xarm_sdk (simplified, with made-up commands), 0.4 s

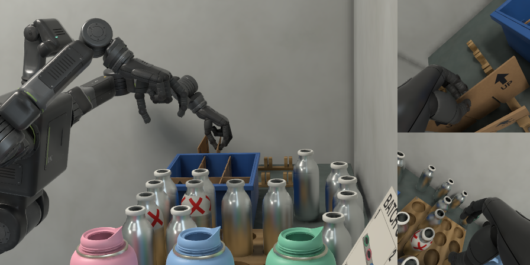R 499 -340 1125, 18 0 -98, 98 0 18, 63, tips 15 8 124, 24 86 126, 6 86 125, -10 40 66, -21 39 59. L 535 364 881, 0 0 -100, -100 2 0, 0, tips 16 -44 121, 22 -58 124, 4 -57 121, -9 -33 67, -20 -33 62. Base. Camera 778 -1748 1384, -14 97 -21, 99 13 -5
right.set_servo_cartesian([499.2, -340.5, 1124.9, 169.8, 0.0, 90.1])
right.set_gripper_position(560)
right.move_thumb(15.2, 7.7, 124.3)
right.move_index(23.6, 85.8, 125.6)
right.move_middle(6.0, 86.1, 125.4)
right.move_ring(-9.6, 40.1, 65.8)
right.move_little(-21.2, 38.8, 59.2)
left.set_servo_cartesian([534.9, 363.5, 880.9, 179.8, 0.0, -91.2])
left.set_gripper_position(0)
left.move_thumb(16.4, -44.2, 121.2)
left.move_index(22.4, -57.8, 123.5)
left.move_middle(3.8, -57.3, 121.1)
left.move_ring(-9.0, -32.7, 66.9)
left.move_little(-19.8, -33.4, 62.2)
base.move(0.0, 0.0, 0.0)

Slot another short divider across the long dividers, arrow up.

right.set_servo_cartesian([499.2, -340.3, 1125.0, 169.7, 0.0, 90.1])
right.set_gripper_position(557)
right.move_thumb(15.3, 7.4, 124.3)
right.move_index(23.6, 85.5, 125.6)
right.move_middle(5.9, 86.5, 125.3)
right.move_ring(-9.9, 40.0, 65.6)
right.move_little(-20.7, 38.8, 59.9)
left.set_servo_cartesian([534.9, 363.3, 941.4, 179.8, 0.0, -91.2])
left.move_thumb(16.6, -53.9, 117.2)
left.move_index(21.7, -51.7, 121.4)
left.move_middle(4.1, -52.8, 118.6)
left.move_ring(-9.5, -33.0, 67.5)
left.move_little(-19.9, -33.8, 62.6)
base.move(-0.1, 0.0, 0.0)
